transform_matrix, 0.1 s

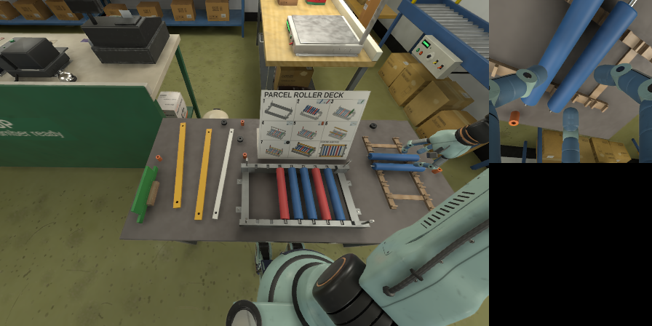R 391 -443 113, 20 1 -98, 98 1 20, 52, tips 0 -34 147, 29 17 147, -29 17 147. Base. Head 1 60. Camera 40 210 645, 50 1 -87, 2 -100 0
matrix: -0.011 0.980 0.199 0.391 1.000 0.009 0.007 -0.443 0.005 0.199 -0.980 0.113; gripper: 0.052; thumb: 0.000 -0.034 0.147; index: 0.029 0.017 0.147; middle: -0.029 0.017 0.147
base: 0.000 0.000 0.000
head: 0.017 1.050

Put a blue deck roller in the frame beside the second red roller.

matrix: 0.030 0.979 0.200 0.393 1.000 -0.029 -0.009 -0.450 -0.003 0.201 -0.980 0.114; index: 0.029 0.017 0.146; middle: -0.030 0.017 0.146
head: 0.015 1.049
